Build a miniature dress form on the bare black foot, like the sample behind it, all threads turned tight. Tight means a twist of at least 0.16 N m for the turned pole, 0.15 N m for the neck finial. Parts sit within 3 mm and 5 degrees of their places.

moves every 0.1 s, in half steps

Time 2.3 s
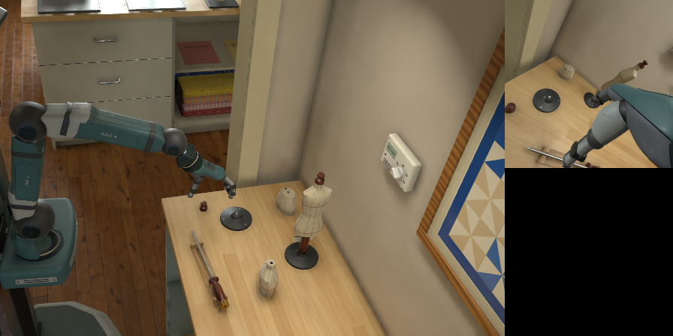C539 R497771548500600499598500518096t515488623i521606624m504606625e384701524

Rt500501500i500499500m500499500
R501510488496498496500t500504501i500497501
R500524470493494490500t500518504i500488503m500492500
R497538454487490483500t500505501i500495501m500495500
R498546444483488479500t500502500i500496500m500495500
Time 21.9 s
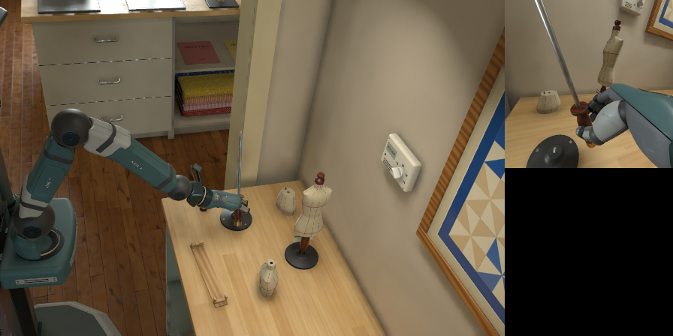C539 R519797565537577552591480464019t515529624i522564625m503564625e407707530

R497490540534512502500
R498492538536512504500
R498494536534512504500
R496500532530508504500
R496508528524506502500
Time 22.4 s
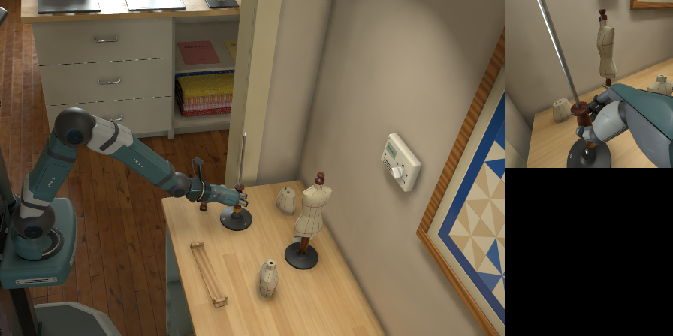C539 R519795575541560568587496451019t515529624i522564625m503564625e408708532

R499520518516504501500
R499524508508502503500
R500514504504500500500
hold
R500500500500500500500
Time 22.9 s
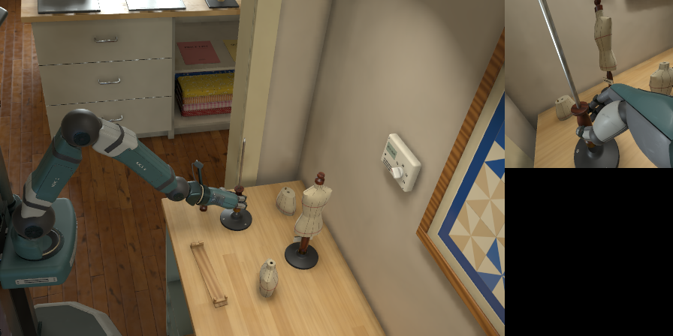C539 R519799577542556571586500449019t515529624i522564625m503564625e412710534

hold
hold
R502502500498498500500
R502506500496498500500
R502510500496498500500
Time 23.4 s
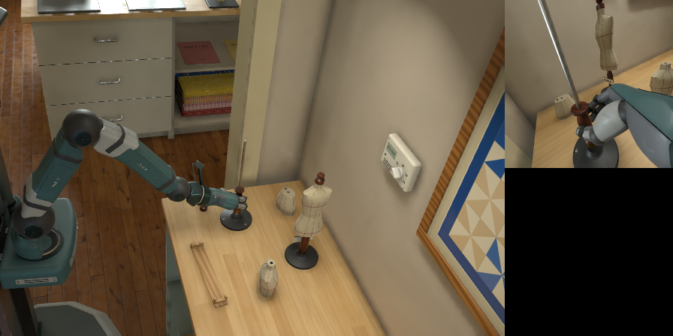C539 R519801577541558571587499450019t515529624i522564625m503564625e412710534

R502510500
R500510500
R500510498
R500510498
R500510500
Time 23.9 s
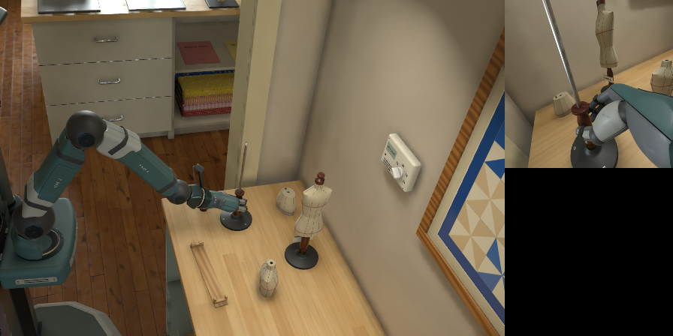C539 R519804577541558570587498450019t516529624i522563625m503563625e414712535

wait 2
Rt501516495i498490497m501495498
Rt500506499i499496499m500498499
Rt500499500i500501500m500501500
Rt500497500i501503500m500503500
Rt500496500i501504500m500504500
hold
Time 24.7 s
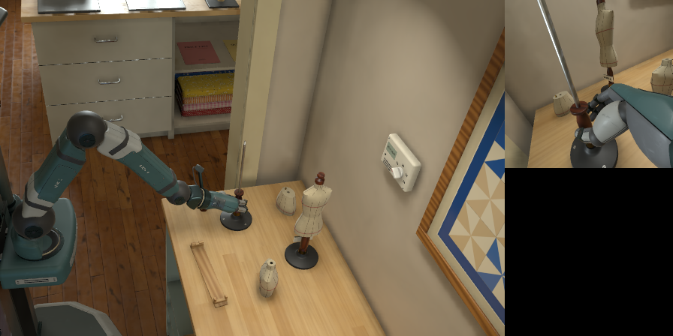C539 R519804577541558570587498450027t516525624i522567625m504567625e415712535

Rt500499500i500502500m500503500
hold
R500502502t500495500i499506500m500506500
R501508514500498500500i499506500m500506500
R502516528502496500500t500495500i499506500
R502520532502496502500t500493500i500507500m501507500
